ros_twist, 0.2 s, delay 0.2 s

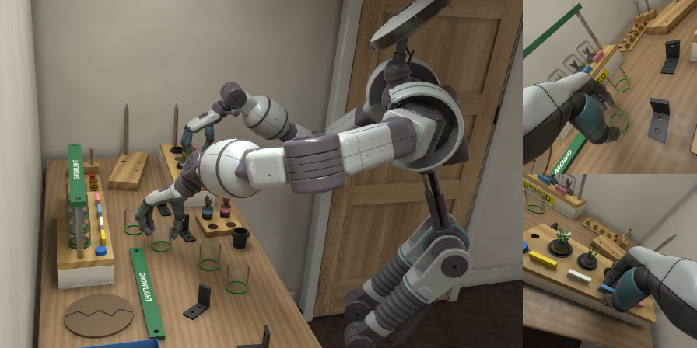R 745 -225 959, 2 3 -100, 94 33 3, 19, tips 21 38 153, 34 77 155, 10 77 155. L 723 295 917, 1 0 -100, -99 10 -1, 50, tips 21 -23 153, 34 -94 154, 9 -94 154. Base. Camera 326 1684 1732, 8 -92 -39, -99 -13 9

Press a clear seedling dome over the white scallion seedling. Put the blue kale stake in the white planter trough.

right_twist: {linear: {x: 0.000, y: 0.000, z: 0.025}, angular: {x: 0.00, y: 0.00, z: 0.00}}
right_gripper: {position: 0.020}
right_thumb: {thumb_x: 0.000, thumb_y: -0.009, thumb_z: 0.000}
right_index: {index_x: 0.000, index_y: 0.007, index_z: 0.000}
right_middle: {middle_x: 0.000, middle_y: 0.011, middle_z: 0.000}
left_twist: {linear: {x: 0.000, y: 0.000, z: 0.033}, angular: {x: 0.00, y: 0.00, z: 0.00}}
left_gripper: {position: 0.036}
left_thumb: {thumb_x: 0.000, thumb_y: 0.000, thumb_z: 0.000}
left_index: {index_x: 0.000, index_y: 0.000, index_z: 0.000}
left_middle: {middle_x: 0.000, middle_y: 0.000, middle_z: 0.000}
cmd_vel: {linear: {x: 0.000, y: 0.000}, angular: {z: 0.00}}
